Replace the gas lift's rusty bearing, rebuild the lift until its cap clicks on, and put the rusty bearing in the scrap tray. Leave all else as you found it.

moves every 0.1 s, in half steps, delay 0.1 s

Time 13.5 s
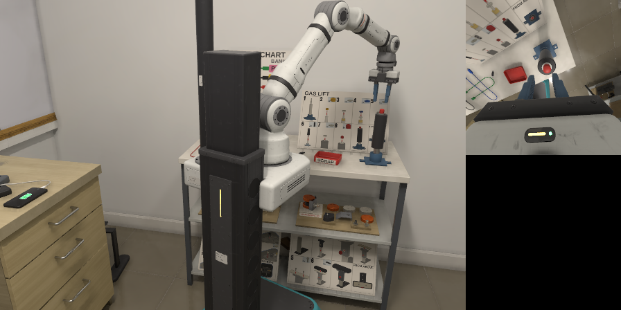C520 R654583644500600500581500441036e582499592

R510524497
R520546497
R518550498
R507536498
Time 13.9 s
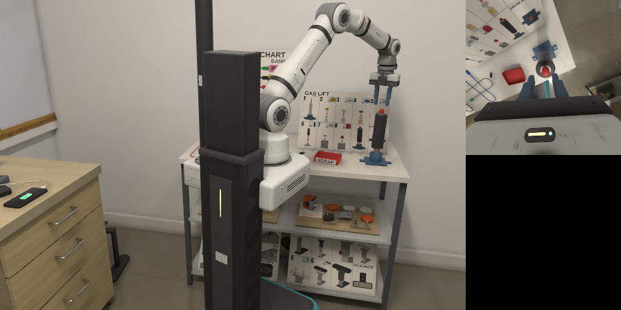C520 R657590644500600499581500441036e586503593

R498520499
R498512499
R500508500
hold
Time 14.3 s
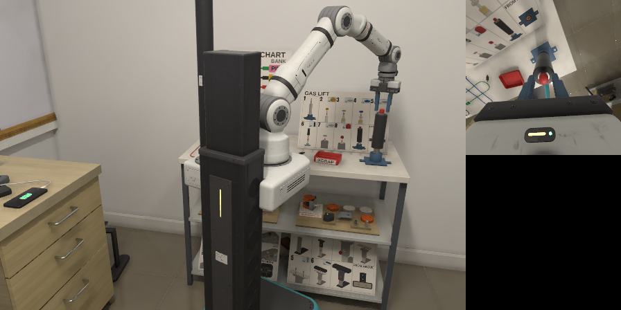C520 R657594644500600499581500441036e586504594

hold
R500500500
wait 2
R499500497
R500500496502500501464
hold
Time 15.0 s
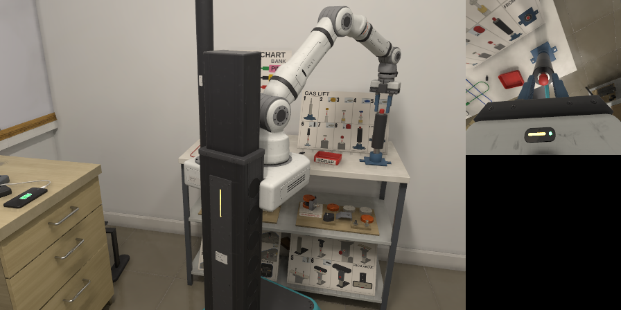C520 R657594644500600500581500441036e586504594

hold
hold
hold
hold
